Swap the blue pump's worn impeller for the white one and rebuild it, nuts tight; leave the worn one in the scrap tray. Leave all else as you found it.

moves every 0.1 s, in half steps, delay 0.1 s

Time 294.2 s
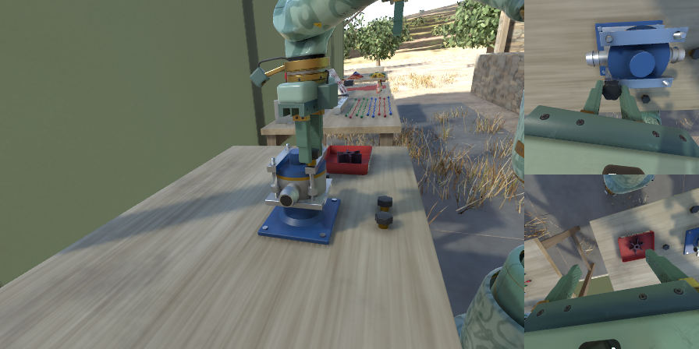C521 R597487468500600500459500409110e656452504 L517540364500600499569500572029e548475301

L500498498500618500500
L500498498500618500500
L500498498500616500500
L502498498500616500500
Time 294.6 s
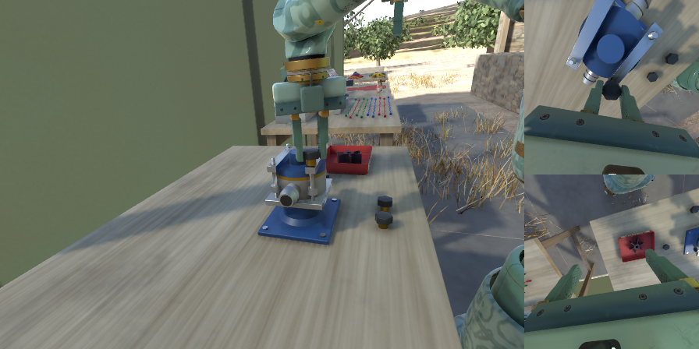C521 R597487468500600500459500409110e656452504 L517540364500600499600500491029e549472302

L502498498500616500500
L502498498500616500500
L502498498500618500500
L502498498500618500500
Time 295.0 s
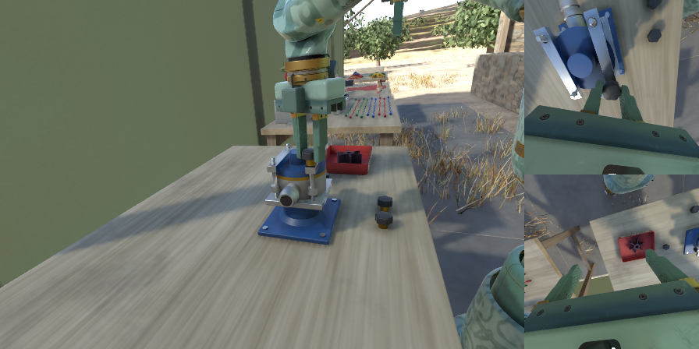C521 R596487468500600500459500409110e656452504 L517540364500600499555499417029e549470302

L502498498500616500500
L502498498500616500500
L502498498500600500512
L502498498500518500500
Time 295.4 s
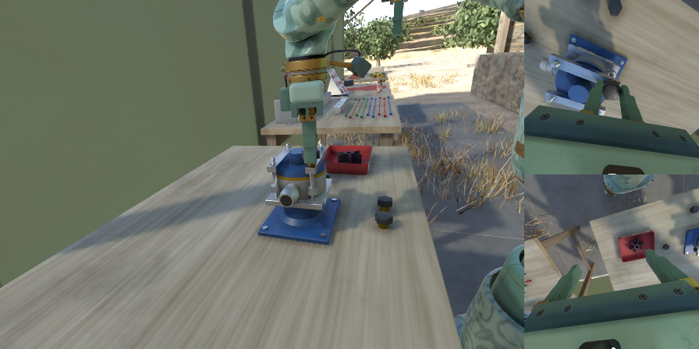C521 R596487468500600500459500409110e656452504 L517540364500600499469499405029e549468303

L502498498500430500500
L502500500500390500500
L500500502500382500500
L500500500500382500500e500506498
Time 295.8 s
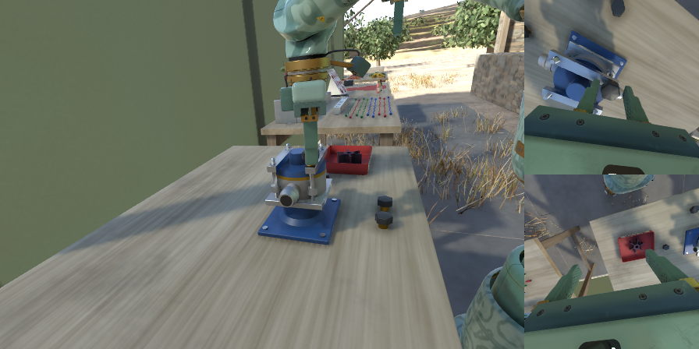C521 R596487467500600500459500409110e656452504 L517540364500600499498499400041e549469302

L502500500500384500500
L502498500500384500500
L500500498500382500500
L500500500500382502500
